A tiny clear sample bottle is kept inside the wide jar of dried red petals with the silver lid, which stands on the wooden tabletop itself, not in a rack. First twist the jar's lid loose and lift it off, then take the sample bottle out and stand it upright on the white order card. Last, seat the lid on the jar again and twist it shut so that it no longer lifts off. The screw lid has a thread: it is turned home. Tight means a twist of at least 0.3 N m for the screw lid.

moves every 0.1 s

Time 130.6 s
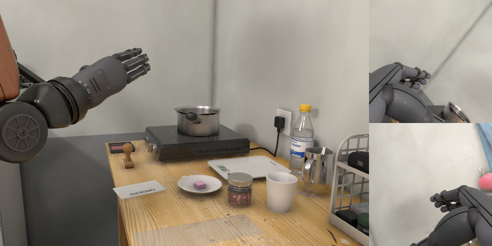C513 R472505389496495600590457501081t513490603i518589604m503590605r489590602e429450339 L381520497600491502503514401081t513510603i518411604m503411605r489410602e304464481

hold
R503502502497499499500
R509505506492499498500
R518510513486498497500
R527516520481497496500
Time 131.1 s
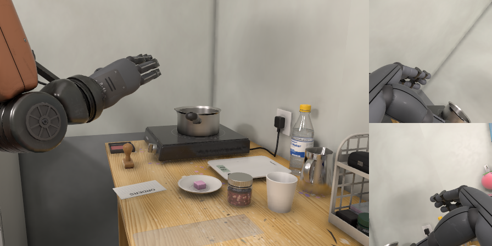C513 R478509393494511599589455511081t513490603i518589604m503590605r489590602e430449340 L381520497600491502503514401081t513510603i518411604m503411605r489410602e304464481

R532521524478496495500
R535523526477496495500
R537523528477497495500
R537524529476497495500
R537524529476497495500
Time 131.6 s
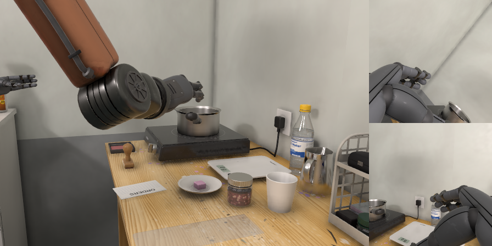C513 R498524408489553584582457537081t513490603i518589604m503590605r489590602e436453347 L381520497600491502503514401081t513510603i518411604m503411605r489410602e304464481

R536524528477497495500
R536524528477497494500
R537525529477497494500
R536525530477497495500
R535525529477497495500
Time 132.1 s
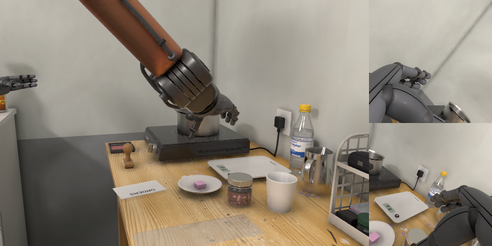C513 R516537421490582557576469557081t513490603i518589604m503590605r489590602e446462360 L381520497600491502503514401081t513510603i518411604m503411605r489410602e304464481

R533525528476496495500
R530525525477496495500
R527524523477497494500
R525524522477497494500
R520523519480497495500
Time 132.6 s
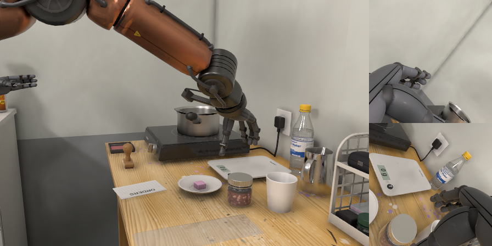C513 R533553434497599512569493572081t513490603i518589604m503590605r489590602e453476386 L381520497600491502503514401081t513510603i518411604m503411605r489410602e304464481

R515522514484497496500
R509517508490498497500
R503511503
R501505501
hold
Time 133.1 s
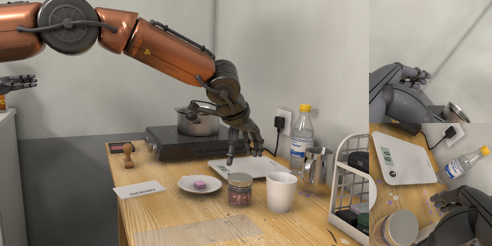C513 R537560437500600500567500574081t513490603i518589604m503590605r489590602e453488396 L381520497600491502503514401081t513510603i518411604m503411605r489410602e304464481

hold
hold
hold
hold
R500499499
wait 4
Ri501500500r500491501
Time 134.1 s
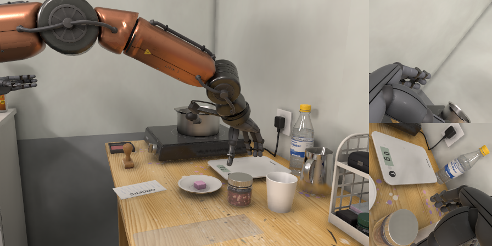C513 R537560436500600500567500574081t513490603i518589604m503590605r489590602e453488395 L381520497600491502503514401081t513510603i518411604m503411605r489410602e304464481

Rm501500500r500464495
Ri502500500m502500500r502446473
Rr502455456
Rr502478462
Rr501495479
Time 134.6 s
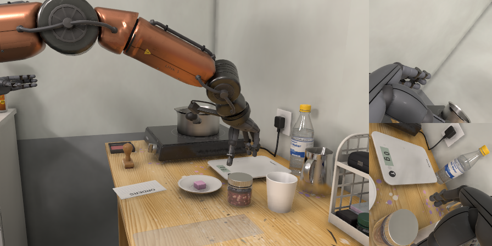C513 R537560436500600500567500574081t513490603i520589604m505590605r491534565e453488395 L381520497600491502503514401081t513510603i518411604m503411605r489410602e304464481

Rr500499493
Rt500501500i500499500m500499500r500500495
R499501500t500505501i500492501m500495500
R499503500
R500506500t500508501i500493501m500495500
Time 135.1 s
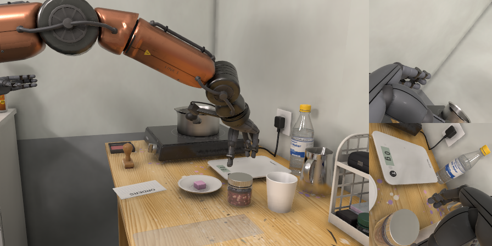C513 R537561436500600500567500574077t513494604i520582605m505585605r491534556e453488395 L381520497600491502503514401081t513510603i518411604m503411605r489410602e304464481

R501510500i500497500m500495500
R501513501m500495500
R500515501t500504501i500498500m500498500
R500515501t500512501i500494501m500495500r500500498
R500514501t500500499i500501500m500499500r501500500
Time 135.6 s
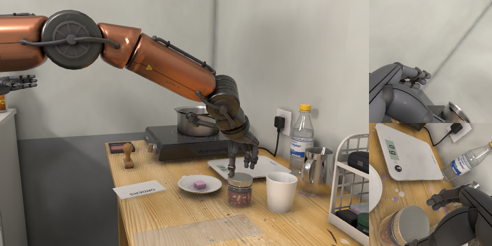C513 R537569437500600500567500574061t513504606i520577606m505579605r491534555e454494396 L381520497600491502503514401081t513510603i518411604m503411605r489410602e304464481

R500513501t500497499i500502500
R500511501r500500501
R500508500
R500505499t500501500m500499500
R500502499t500506500i500496500m500495500
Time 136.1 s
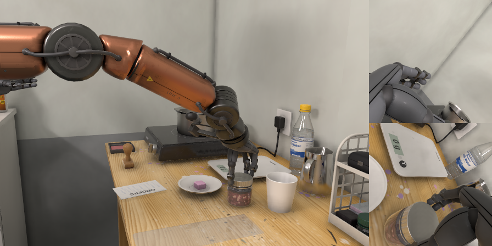C513 R537573437500600500567500574068t513499604i520580606m505580605r492534555e455499396 L381520497600491502503514401081t513510603i518411604m503411605r489410602e304464481

hold
R500500500t500505500m500495500
R500499500500501500500t500505500i500496500m500495500
Rt500505500m500495500
Rt500501500i500496500m501500500
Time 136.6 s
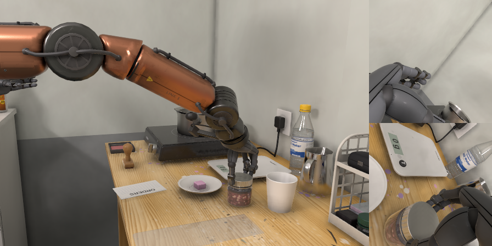C513 R537573437500600500567500574056t513505604i520574606m505574605r492534555e455499396 L381520497600491502503514401081t513510603i518411604m503411605r489410602e304464481

Rt500502500i500501500m500499500
Rt500516499i500494500m500493499r500500499
Rt502530495i499488499m499485497r500500497
Rt503537492i499482499m500481496
Rm500481496
Rt503536490i499481498m500479495r500500498 Le496502501
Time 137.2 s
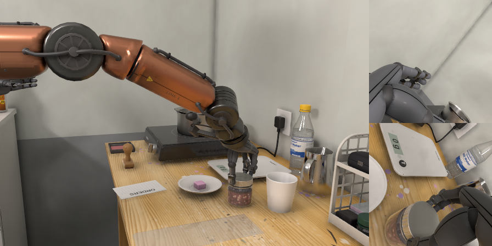C513 R537573437500600500567500574052t513508605i520573606m505573605r492534553e455499396 L381520497600491502503514401081t513510603i518411604m503411605r489410602e304464481

Rr500500498 Le490505503
Rr500500498 Le485508505
R500498500r500500498 L501500498
R500494500 L506503495500502502500e499505502
R499490499r500501498 L515507489500504503500
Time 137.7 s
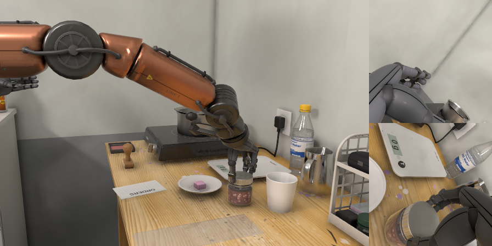C513 R537572437500600500567500574052t513508604i521573606m505573605r492534550e455498396 L383521496600493500501514401081t513510603i518411604m503411605r489410602e300467483

R496483499 L523513483500506504500
R491481498500502500500 L531517477500508506500
R483484495500507500500t502536490r500501498 L535518474500508506500
R475490492500514501500 L536519473500507506500
R467495491500522501500 L537520472500507506500
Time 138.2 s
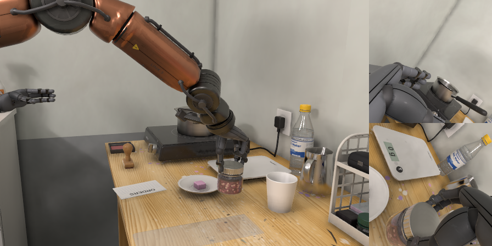C513 R529565435500600500578500563051t513509604i521572606m505573605r492535547e451479395 L401531482599503486486513402081t513510603i518411604m503411605r489410602e313474485

R462499489500527500500 L538521472501508506500
R459501488500529500500 L537520473501508506500
R460501488500529501500 L537519473500508506500e534510492
R460501488500529501500 L537520473500507506500
R462501488499528501500 L536520474500507506500
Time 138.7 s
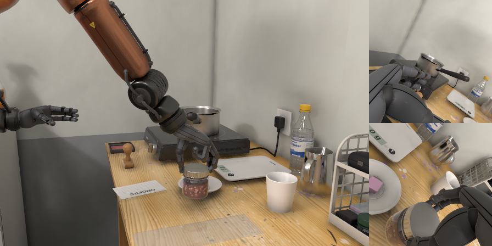C513 R507565429500600501599500513051t513509604i521572606m505573605r492535547e437461406 L422543467595514472471511405081t513510603i518411604m503411605r489410602e332481482

R464502489499526501500e460495548 L533518475500507506500
R467502490499524501500 L530516478500506506500
R468502489499523501500e438528572 L531516478500506505500
R470499493500523500500e433542567 L531516478500506505500
R470501493500524500500e437553555 L532517477500506505500
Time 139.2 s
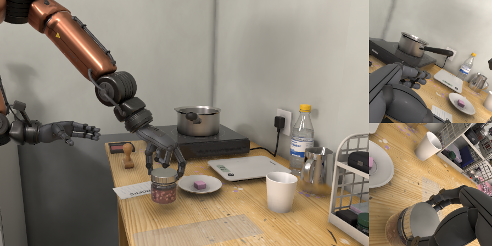C513 R490565424499600501595501468051t513509604i521572606m505573605r492535547e409468437 L439553454589523461458508409081t513510603i518411604m503411605r489410602e346488476

R473505492499527500500e446561542 L534519474501507506500
R481510494499526500500e462557527 L534520474501508506500
R489516496499521500500 L531521477500507506500
R495517498500514500500 L528521480500507506500
R498514499 L525522482500508506500e514520488
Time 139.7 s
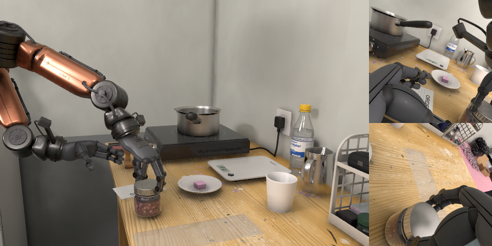C513 R482572421500600500577500436051t513509604i521572606m505573605r492535547e392494450 L456565441580533449445503416081t513510603i518411604m503411605r489410602e359496466

R500509500 L523522484500507505500e509524492
R500505500e501501500 L520520486501505504500e508526492
Re501503500 L517517488501503503500e507520491
R500504499 L512513490
L507508495
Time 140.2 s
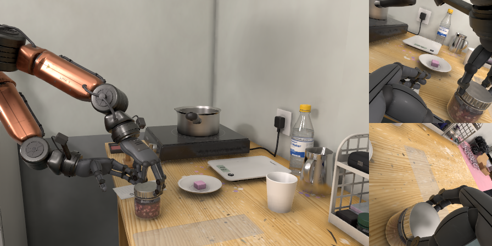C513 R482573421501600500577499436051t513508604i521571605m505572605r492535547e392496451 L465574434574537444440500420081t513510603i518411604m503411605r489410602e363507461

hold
L501500499
hold
Rt503537490i497483498r500501500
L503500499
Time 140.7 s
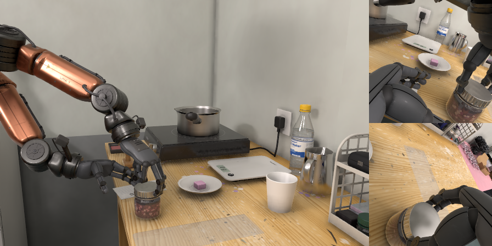C513 R482573421501600500577499436051t513508604i520571605m505572605r492536547e392497451 L466575434574537444440500420081t513510603i518411604m503411605r489410602e364508460

L507502496
L514505492t500498500i500501500m500501500r500505500e506514491
L521508487t500487503i500507502m500504500e507520486
L524508485t500495501i500504501e511521480
L523507485t500499501m500504500e512516477
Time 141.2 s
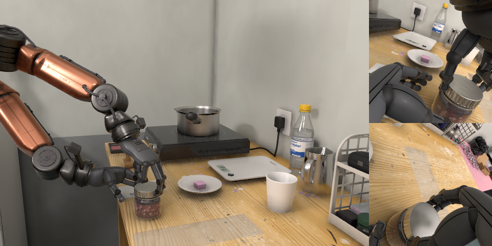C513 R482573421501600500577499436051t513508604i520571605m505572605r492536547e392497451 L475578428574537444440500420076t513503605i518416606m503414605r490415602e368516454

L519506486
L516504488
L512502491
L508501494
L505501497t500495500i500505500m500505500r500505500
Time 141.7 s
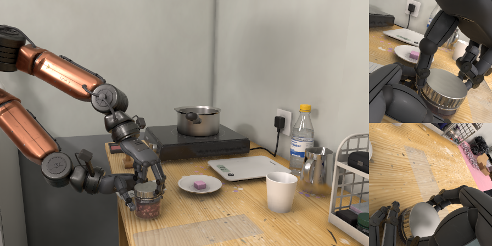C513 R482573421501600500577499436051t513508604i520572605m505572605r492536547e392497451 L482580423574537444440500420078t513506604i518415605m503415605r490415602e372521445

hold
Lm500505500r500505500
Lt500496500i500504500m500505500r500505500
Lt500496500i500504500m500505500r500505500
Lt500496500i500504500m500505500r500505500
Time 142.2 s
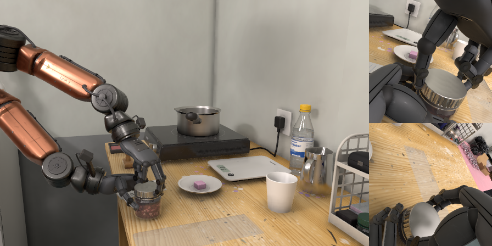C513 R482573421501600500577499436051t513508604i520572605m505572605r492536547e392497451 L482580423574537444440500420062t513498605i518424605m503424605r490424602e372521444

Lt500496500i500504500m500505500r500505500
Lt500496500i500504500m500505500r500505500
Rt502537490m501481496 Lt500496500i500504500m500499500r500505500
Lt500495500i500502500m500501500
Lt501481499i500509500m500505499
L500500499t502468495i500517499m500511499r500504500
Lt502464493i499520498m500512498r500505500
Lt502464492i499521497m500514498r500506500
Li499521497
R499503500500497501500 L500501500
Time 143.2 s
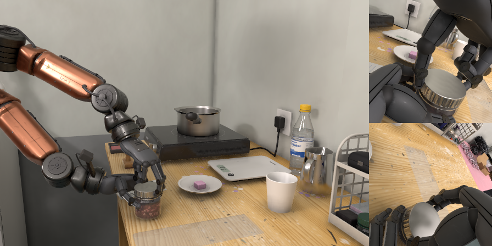C513 R482573421501600500577499436051t513508604i520572605m505572605r492536547e392497451 L482580423574537444440500420054t513493605i517428605m503427605r489428602e372521444

R499501500500491501500 L500502500
R500500500501484501500 L500503500
R500500500501480500500
R499504498500481501500t497537490e543436469 L500504499
R498504498499485502500e561429448 Lt498464491r501506500
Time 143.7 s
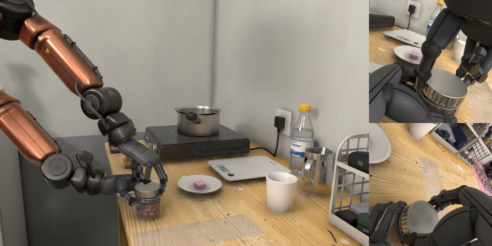C513 R482573421500600500592500460050t522508604i518572605m504570604r492536547e402477444 L483580423575537445441501419054t516494605i518428605m503427605r489429602e372522443

R500499501500487501500t490537490m502483497e559440441
R500498503499489501500
R502498504500488500500t485536490i500481498
R500498503501488500500 Lt496463491m501512499
R501500500501480500500t484536489e536484452
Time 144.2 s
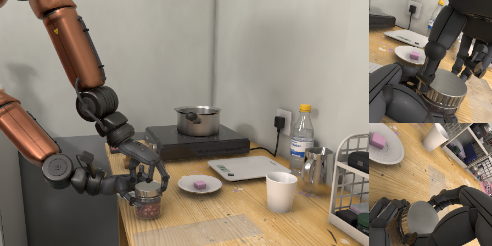C513 R482573421500600499598500479051t518509605i519573605m504572605r492536547e421459423 L483580423575537446441501419054t516494605i518428605m504427605r490429602e372522443

R500500500500468501500e545485433
R502498500501460500500
R502498498501458500500t499535490m500478495
R502498498500457500500t505535491i497484498
R502498498500458500500
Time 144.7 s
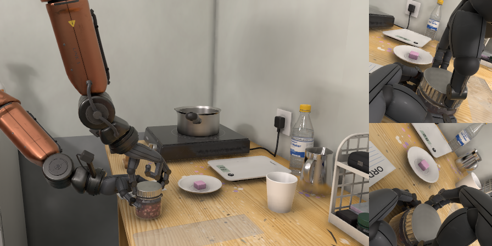C513 R482573422500600500586500551051t504509603i521570605m508573605r492536547e439455392 L483580423575537445440501420054t515494605i518428605m504427605r490429602e372522443

R502498498500460500500t508536491
R502498498500466500500t508536491m498479495
R502498498500475500500 Lt496463491r500505499
R502499499500481500500t507536491
R501499499500482500500
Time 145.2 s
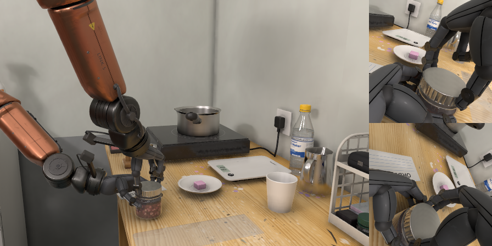C513 R482573422500600500552500586051t509508604i521571605m506573605r492536547e447461369 L483580423574537445440500420054t515494605i518428605m504427605r490429602e372522443

R500500499500482500500t506537490i497484498
R501500499500482500500e509546437
R502499499500479500500e506555442
R502498499500476500500
R501498500501475500500
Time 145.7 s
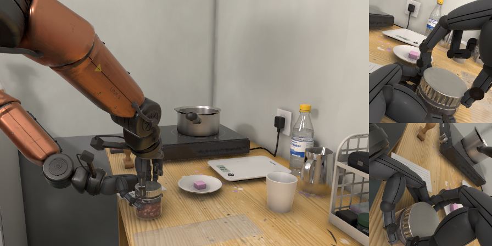C513 R482573421500600499511501599051t514508604i520572605m506572605r492536547e450484341 L483580423575537445440500420054t514494605i518428605m504427605r490428602e372522443

R501498500501470500500
R500498500500461500500
R500498501500459500500
R499498502500465501500
R499498502500477501500
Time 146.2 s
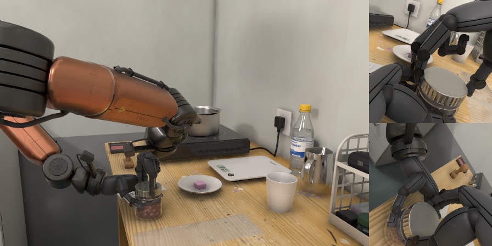C513 R482573421500600500454500589051t515508604i520572605m506573605r492536547e453504342 L483580422574537445440500420054t514494605i518428605m504427605r490428602e372522443

R499498502500489500500 Lt496463491
hold
hold
hold
R500499500t499536490i498482498
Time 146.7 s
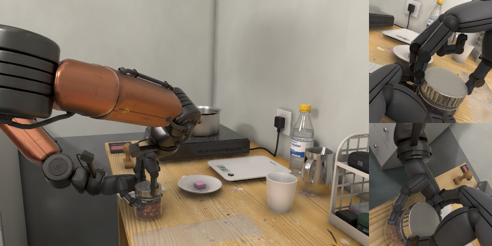C513 R482573421500600500446500584051t514508604i520572605m506572605r492536547e454505345 L483580423574537445440500420054t513494605i518428605m504427605r490428602e372522443

hold
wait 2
R500499501t500523496i498489499m500488498
Rt500504500i500498500m500498500
R500498501500501500500t500498500i500502500m500502500
R500498501500503500500t500497500i500504500m500504500
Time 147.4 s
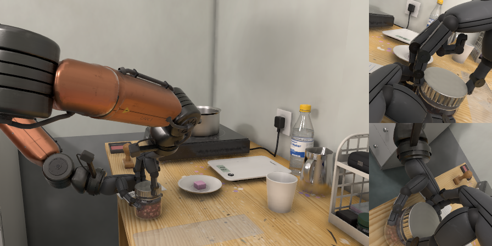C513 R482573421500600500447500585055t514506604i520573605m505574605r492536547e454505345 L483580423574537445440500420054t513494605i518428605m504427605r490428602e372522443

R500499500500513500500t500491499i500508500m500508500r500499501
R500500500500525500500t499488499i500511500m500510500r500499504
R500500500500537500500t499492500i500505500m500505500r500498505
R500500500500544500500t499498501i500499500r500498506
R500500501500536500500t500503501r500499504e495459502
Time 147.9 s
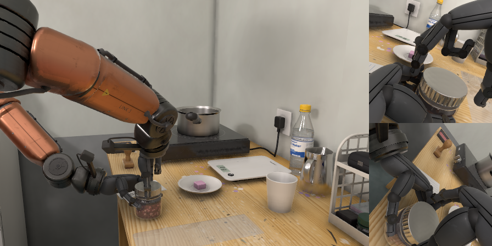C513 R482572421500600500496500600072t513495604i521580606m506581605r492534552e451492338 L483580423574537444440500420054t513494605i518428605m504427605r490428602e372522443

R501500501500523501500i499499499r500500503
R501500501501517501500i499500499m500498500r500500502
R500500501500515500500i499502499
R499501501500515500500
R499501501500515500500
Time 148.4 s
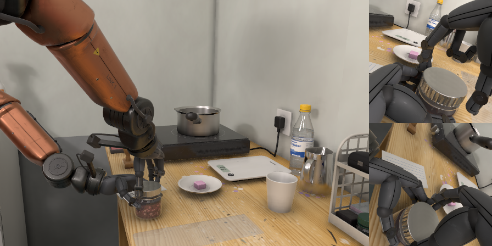C513 R482573421500600500531500595068t513499605i520578605m506580605r492534555e450474348 L483580423574537444440500420054t513494605i518428605m504427605r490428602e372522443

R499500501500515500500
R501499501500518500500i500502500
R502499500500521500500
R502499498500522500500
R502500498499521500500i500499501
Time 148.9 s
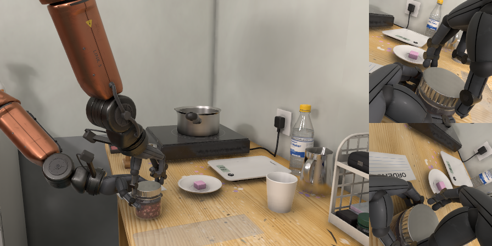C513 R482572422500600501562499578069t513499605i520580605m506580605r492534555e445458375 L483580423574537444440500420054t513494605i518428605m504427605r490428602e372522443

R501501499499523500500
R500501500499531500500i500499500
R499500500500539500500
R499500500500541500500
R500501500500540501500e477501548
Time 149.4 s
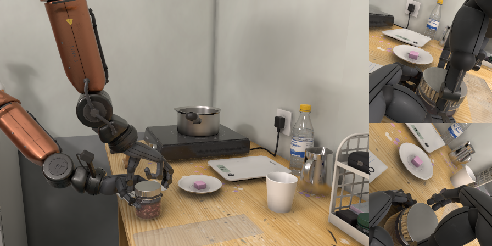C513 R482572421500600501596499528068t513499605i520579605m506580605r492534555e436454398 L483580423574537444440500420054t513494605i518428605m504427605r490428602e372522443

R500501500499539501500
R499501500499533501500e473507546
R498501502500527500500
R499501501500523500500e479510532 L499504499
R500500501500522500500e490507517
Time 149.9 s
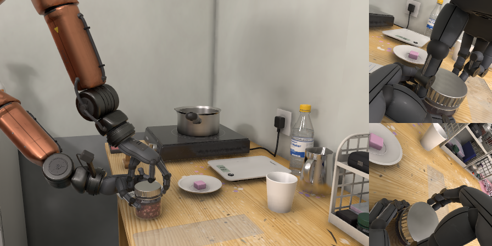C513 R482572421500600500596500471068t513499605i520579605m506580605r492534555e423458420 L483580423574537444440500420054t513494605i518428605m504427605r490428602e372522443

R500501501501523500500t500504500i500494500m500495500e504504500
R500501499501526501500
R499501499500525501500i500494500m500495500
R499500500500515501500t500503500i500494500m500495500
Rt500503500i500499501m500495500
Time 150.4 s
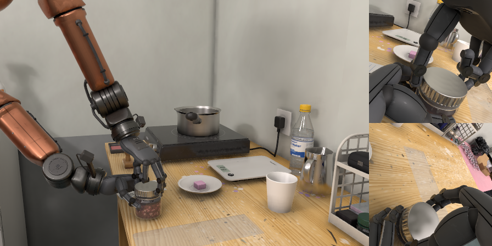C513 R482572421500600500577500436059t513503605i520574605m506575605r492534555e427460419 L483580423574537444440500420054t513494605i518428605m504427605r490428602e372522443

Rt500503500m499500500
R499501500t500503500m500501500
Rt500501500m500498500
Rt500514500i499492500m500491499r500500499
Rt501528496i499485499m500484497r500500497 Lt498464491r501506500
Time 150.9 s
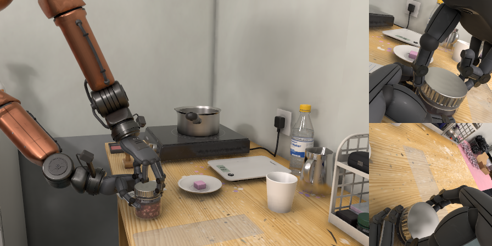C513 R482572421500600500577500436055t513506605i520574606m505574606r492534555e427460419 L483580423574537444440500420054t513494605i518428605m504427605r490428602e372522443

R500500500500497500500t502535493i499481498m499481496
R501500500500486500500t502534492
R501500500500476499500t502535491i498481497m500480495r500500498e486497511
R501499501500475499500r500500498e481499517
R500499500499478500500i499482498m500482496r500500498e491498506
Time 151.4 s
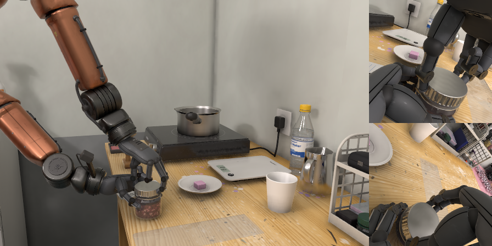C513 R482572421500600500593500464052t514507605i520572605m505572605r492534551e422459423 L483580423574537445440500420054t513494604i518428605m504427605r490428602e372522443

R500500499499480500500r500500498e510493484
R500500499500479500500e523489467 L499504499
R500500500500477500500t500535492r500501498e529490457
R501500500500468500500e535493443
R501499500500459500500e535497434
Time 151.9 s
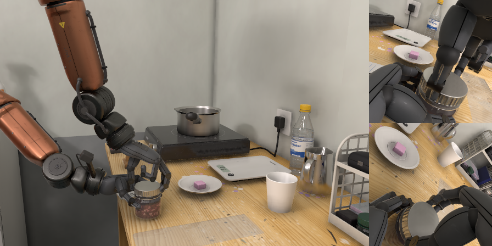C513 R482573421499600500600501504052t515508605i520572605m504572605r492534549e433455405 L483580423574537444440500420054t513494604i518428605m504427605r490428602e372522443

R502499500501456499500
R502499501501455499500t499535492r500501499
R501498501500458499500
R501499500500465499500
R501499500501470500500
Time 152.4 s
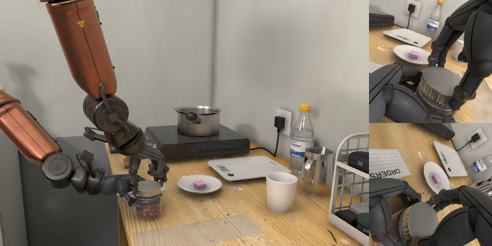C513 R482572421500600500566500576052t514508605i520572606m504572605r492536547e444458377 L483580423574537445440500420054t513494604i518428605m504427605r490428602e372522443

R501499500501473500500
R501500500500474500500
R501500500500475499500 Lt499464492i500520498m499512499r500506500
R502499499500476499500e507545444
R502499499501477499500
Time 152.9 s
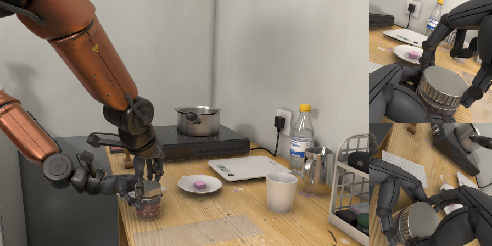C513 R482572421500600499524501597052t514508605i521572606m504572605r492536547e450474349 L483580423574537445440500420054t513494604i519428606m504427605r490428602e372522443

R501499500501476500500
R501499500500467500500t499535492m501481496r500501499e505548482
R501499501500455500500
R500499501501455500500
R500499501501464500500
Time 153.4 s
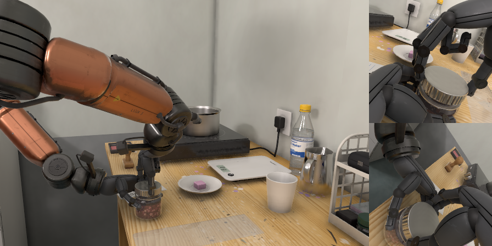C513 R482572421500600500459500591052t513508605i521572606m506573605r492537547e453499342 L483580422574537445440500420054t514494604i519428606m504427605r490428602e372522443

R499499502501477500500
R499499502500490500500
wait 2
R500499502t501523496i498488499m500487497
Rt500505500i499497500m500497500
Rt500498500i500502500m500501500 L499504500
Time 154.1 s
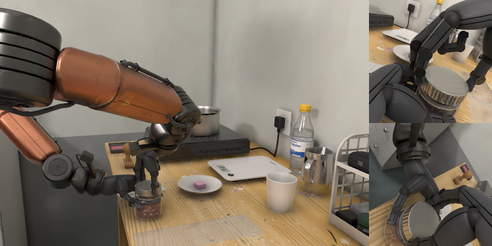C513 R482572421500600500446500584054t512507605i521573606m506574606r492537547e455502346 L483580422574537445440501420054t514494604i519428606m504427605r490428602e372522443

R500499502500503500500t500496500i500503500m500503500
R500499502500513500500t500492499i500506500m500506500r500500501
R500499501501525500500t500489499i499509500m500509500r500499504
R499500501501538500500t500493500i499506500m500505500r500497505
R499501501500545500500t501498500i499500500m500500499r500498506
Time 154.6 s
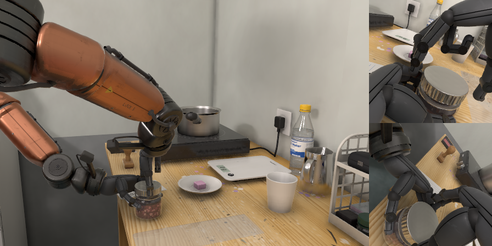C513 R482572421500600500488500599072t512496604i521581606m506582606r492535551e452494340 L483580422574537444440501420054t514494604i519428606m504427605r490428602e372522443

R500500501500540500500r500499505
R500500502501531500500i499499499m499498500r500500504
R500501502501526500500t500501500 L499505500
R500501502500525501500
R500499502500526501500i500502499
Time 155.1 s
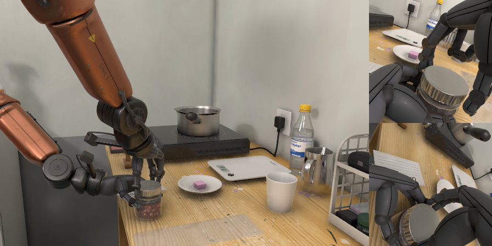C513 R481572422499600500543500590068t513498604i520579605m505579605r492534555e449468356 L483580422574537444440501420054t514494604i519428606m504427605r490428602e372522443

R501499500500528500500i500501500e489468555
R503499498500529499500
R502500498499530500500
R501501500499536500500 Li498520497m501512498
R500501500500541500500
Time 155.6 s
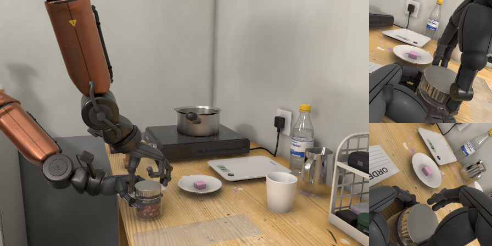C513 R482572422500600501587500549068t513498604i520580605m505579605r492534555e442456383 L483580423574537444440501420054t514494604i519428606m504427605r490428602e372522443

R500501500500542500500
R500501499499541501500
R499501500499541501500
R499501502500539501500
R499501502500536501500e492508522
